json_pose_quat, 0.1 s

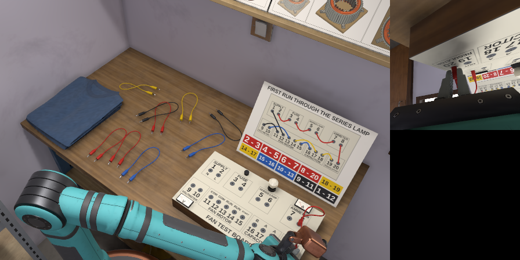R 133 -610 77, 51 -55 -66, 73 68 0, 11. Camera -350 -359 1153, 66 6 -75, 9 -100 -1
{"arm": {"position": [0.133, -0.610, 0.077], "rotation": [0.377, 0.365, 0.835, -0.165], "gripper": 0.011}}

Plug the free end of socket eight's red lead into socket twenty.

{"arm": {"rotation": [0.377, 0.366, 0.835, -0.164], "gripper": 0.025}}
